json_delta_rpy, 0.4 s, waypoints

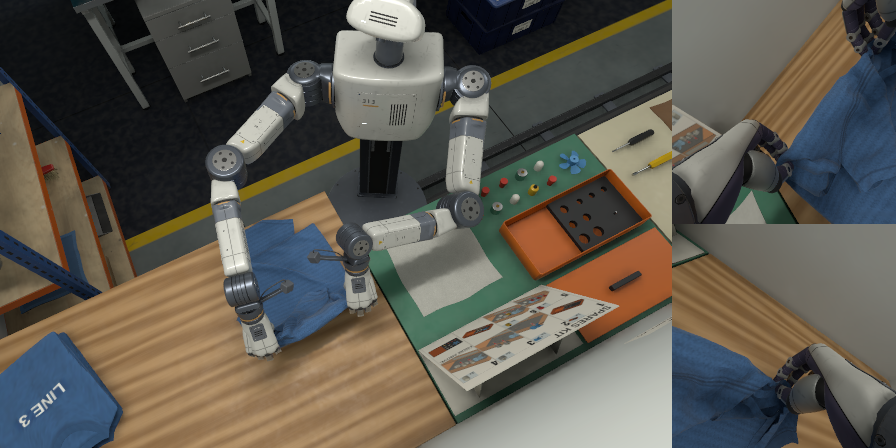R 753 -266 932, -5 -3 -100, 92 38 -5, 0, tips 16 45 122, 24 56 125, 4 56 125, -13 50 122, -27 51 110. L 626 -60 933, -8 -2 -100, -97 -21 9, 3, tips 17 -43 122, 20 -61 126, 5 -59 125, -13 -55 122, -28 -56 109. Base. Camera 986 -29 2201, -42 -7 -91, -7 100 -4

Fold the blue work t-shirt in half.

{"right": {"position": {"x": 2.3, "y": 1.1, "z": 12.6}, "rotation": {"roll": 0.5, "pitch": -0.9, "yaw": 0.0}, "thumb": {"thumb_x": 2.8, "thumb_y": 24.3, "thumb_z": -12.9}, "index": {"index_x": -3.8, "index_y": -16.9, "index_z": -7.5}, "middle": {"middle_x": 1.4, "middle_y": -9.8, "middle_z": -4.9}, "ring": {"ring_x": 0.0, "ring_y": -0.2, "ring_z": 0.0}, "little": {"little_x": 0.1, "little_y": 0.0, "little_z": 0.0}}, "left": {"position": {"x": 1.6, "y": 1.0, "z": 12.7}, "rotation": {"roll": 0.2, "pitch": -0.3, "yaw": 0.0}, "grip": 0.00, "thumb": {"thumb_x": 2.4, "thumb_y": -23.0, "thumb_z": -11.4}, "index": {"index_x": 0.1, "index_y": 17.8, "index_z": -7.2}, "middle": {"middle_x": -0.2, "middle_y": 8.4, "middle_z": -3.5}, "ring": {"ring_x": 0.2, "ring_y": 0.5, "ring_z": 0.4}, "little": {"little_x": 0.9, "little_y": -0.2, "little_z": 0.0}}}
